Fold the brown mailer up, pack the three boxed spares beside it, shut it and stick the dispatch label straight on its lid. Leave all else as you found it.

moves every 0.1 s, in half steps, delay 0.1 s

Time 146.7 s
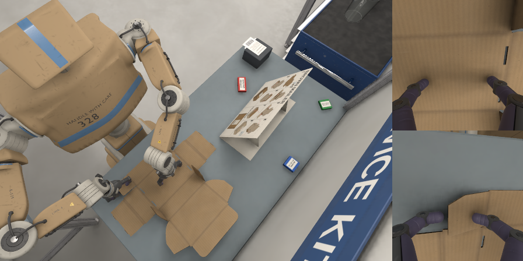C569 R413758280509599510570486571044t500470630i500530630e378661236 L467755295499600499570501571103t500560646i500440647e479662342

R527478529500500497500
R527462529503500494500e524472508 Lt500496501
R527448529506500495500
R533446535507500493500
R540456542509500492500t500500501
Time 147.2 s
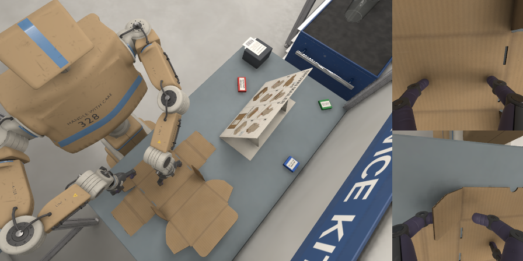C569 R420750286513598513569482570045t500469630i500530630e383657239 L467755295500600500570500571103t500560646i500440647e479662342

R545472548509500492500
R549490550509500492500
R548508548507500493500t500501499
R542524545
R533536535
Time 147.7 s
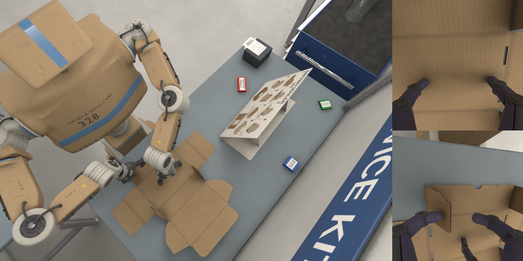C569 R433748300519596520568472568045t500468630i500530630e393658245 L467755295500600500570500571103t500560646i500440647e479662342

R525544526 Lt500497500
R514534517t500501500
R505516509
R492486494e495484494
R477456478 Li500496500
